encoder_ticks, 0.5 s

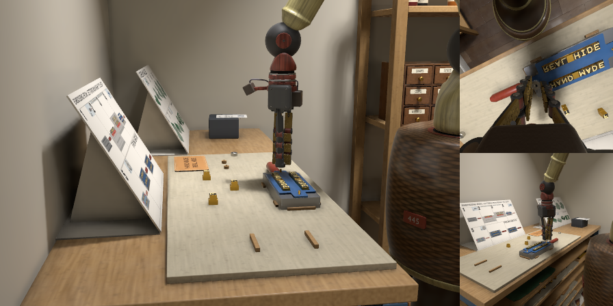R joints 33 2 40 107 0 30 -168, 400 -241 916, 0 0 -100, 71 70 0, 18. Torso joints 240. Base. Camera 1088 714 1197, -48 -85 -22, -87 50 -1
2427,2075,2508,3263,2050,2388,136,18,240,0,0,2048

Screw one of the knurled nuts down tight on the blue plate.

2425,2080,2511,3260,2050,2384,139,12,240,0,0,2048
